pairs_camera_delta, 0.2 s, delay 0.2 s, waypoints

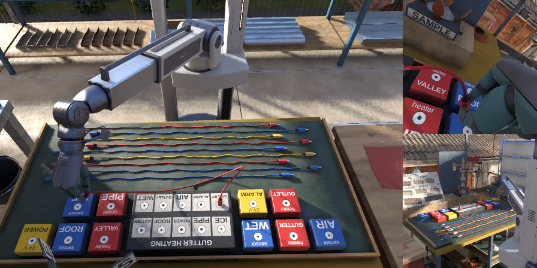R -325 168 790, 9 71 70, -22 70 -68, 0, tips 16 39 121, 16 62 122, 7 32 70, -8 29 64, -17 31 56. Base. Camera 849, 0 -64 -77

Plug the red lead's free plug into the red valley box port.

position x=+17 y=+34 z=-48 rotation rx=-10.5 ry=+22.3 rz=-5.7 thumb thumb_x=+5 thumb_y=+36 thumb_z=-20 index index_x=+8 index_y=-37 index_z=-17 middle middle_x=+0 middle_y=-1 middle_z=+1 ring ring_x=+0 ring_y=-1 ring_z=-1 little little_x=+0 little_y=+0 little_z=+0 | base forward=+0 left=+0 turn_left=+0.0
